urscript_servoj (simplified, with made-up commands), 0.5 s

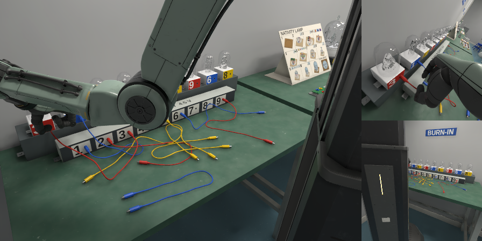R joints -12 19 80 -40 -102 116, 621 -37 130, 26 -7 -96, -29 -96 0, 11, tips 22 35 129, 23 78 130, 8 52 89, -13 48 79. Torso joints 792. Base. Camera 9 427 554, 34 -79 -51, -92 -39 0
servoj([-0.2029, 0.3276, 1.3916, -0.6978, -1.7821, 2.0284])
rq_move(230)
set_thumb([0.022, 0.035, 0.129])
set_index([0.023, 0.078, 0.130])
set_middle([0.008, 0.052, 0.089])
set_ring([-0.013, 0.048, 0.079])
set_torso([0.792])
set_base([0.000, 0.000, 0.0000])

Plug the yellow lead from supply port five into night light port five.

servoj([-0.1133, -0.0052, 1.8166, -0.5675, -1.3962, 1.4248])
rq_move(229)
set_thumb([0.022, 0.034, 0.129])
set_index([0.023, 0.078, 0.131])
set_middle([0.007, 0.052, 0.089])
set_ring([-0.013, 0.049, 0.079])
set_base([0.000, 0.000, -0.0004])
